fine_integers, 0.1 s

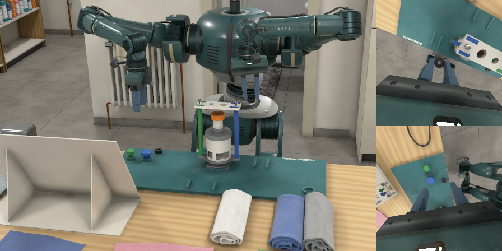R 381 -266 195, 0 0 -100, -100 2 0, 54. L 369 101 239, 10 8 -99, 17 -98 -6, 25. Base. Camera 2061 303 886, -89 -22 -40, -22 98 -4
38086,-26585,19517,-21931,22461,40,5419,36855,10062,23874,-30594,-2566,-1677,2459,0,0,0

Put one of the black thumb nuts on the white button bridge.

38103,-26596,19522,-21925,22452,49,5419,38238,7306,25921,-29432,-6166,-3771,26,-16,9,0
